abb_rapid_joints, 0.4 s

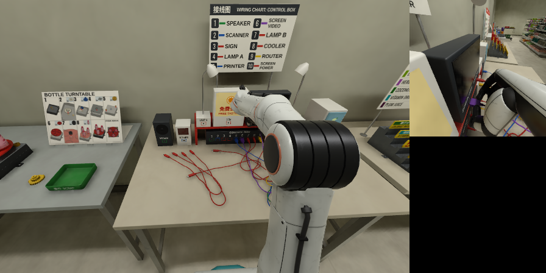R joints 3 16 93 -67 60 112, 742 -173 146, 53 -3 -85, -6 -100 0, 5, tips 24 47 154, 25 83 157, 9 64 89, -14 61 79, -31 59 72. Torso joints 341. Base. Head -3 37. Camera 28 152 622, 80 -4 -60, -5 -100 0
MoveAbsJ [3.3,16.4,93.5,-66.8,60.0,111.9], vmax, fine, tool0;
g_MoveTo 5.2;
Set_thumb [24.0,47.1,154.2];
Set_index [25.3,83.4,156.7];
Set_middle [9.3,63.9,89.0];
Set_ring [-14.4,61.3,79.3];
Set_little [-31.3,59.3,72.4];
Set_torso [340.8];
Set_base [0.0,0.0,0.0];
Set_head [-2.9,36.9];

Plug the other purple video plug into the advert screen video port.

MoveAbsJ [2.9,18.1,91.1,-66.9,61.2,111.5], vmax, fine, tool0;
g_MoveTo 0.0;
Set_thumb [28.2,68.2,144.5];
Set_index [30.3,60.8,143.2];
Set_middle [9.3,63.8,89.4];
Set_ring [-14.6,61.5,78.8];
Set_little [-30.6,59.2,72.8];
Set_base [0.1,0.0,0.0];
